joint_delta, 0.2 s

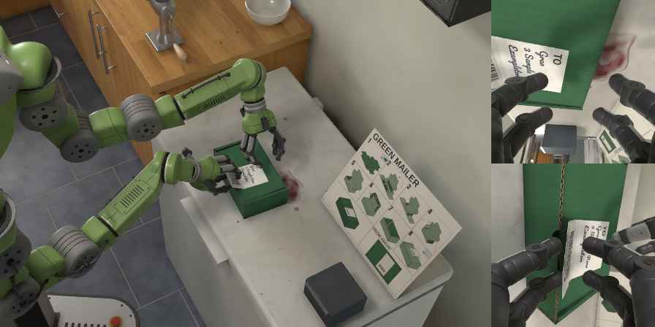R joints -50 -4 66 42 6 -67 35, 528 265 94, 60 43 -67, 54 39 74, 18, tips 19 -17 146, 18 17 147, -18 17 147, -18 -16 147. L joints 25 21 57 28 75 -128 -120, 626 324 112, 24 -42 -88, 85 53 -3, 55, tips 19 40 147, 18 -31 147, -18 -28 147, -18 28 147. Torso joints 704. Base. Camera 595 -882 1623, -1 62 -79, 100 5 2

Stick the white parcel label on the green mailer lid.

R500500499500500501500499t500500500i500500500m500500500r500500500 L513489545481483484598520t499507500i500484500m500481500r500519500 B500500500
